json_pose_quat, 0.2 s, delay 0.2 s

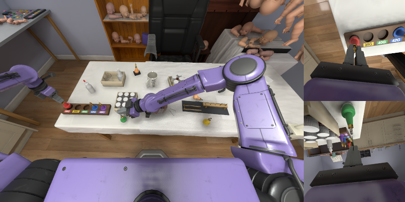R 371 179 132, 1 86 -50, -100 1 0, 0. L 460 578 117, -1 0 -100, -37 -93 0, 10. Base. Head 0 58. Camera 119 1 651, 53 0 -85, 0 -100 0
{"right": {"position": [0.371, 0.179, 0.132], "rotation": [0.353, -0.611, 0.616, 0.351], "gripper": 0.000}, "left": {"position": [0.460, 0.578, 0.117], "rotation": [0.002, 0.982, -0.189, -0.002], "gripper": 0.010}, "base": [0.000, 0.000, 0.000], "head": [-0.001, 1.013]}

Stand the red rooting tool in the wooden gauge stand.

{"right": {"position": [0.371, 0.178, 0.128]}, "left": {"position": [0.459, 0.578, 0.116], "rotation": [0.001, 0.982, -0.189, -0.003], "gripper": 0.000}, "head": [-0.002, 1.011]}
